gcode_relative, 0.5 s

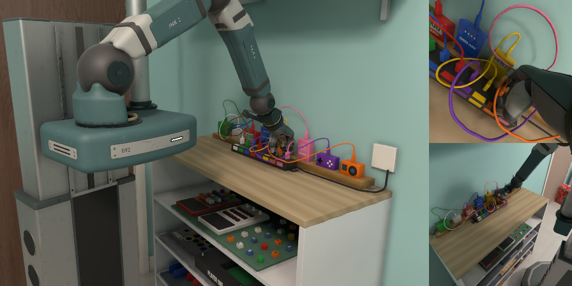R 106 624 33, -11 9 -99, 27 96 5, 5, tips 17 32 106, 18 60 108, 6 44 68. Base. Camera 743 -430 376, -65 73 -24, 75 67 1

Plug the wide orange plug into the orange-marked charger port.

G91 G1 X-1.4 Y0.1 Z0.2 A0.7 B3.4 C-3.4 S3.1
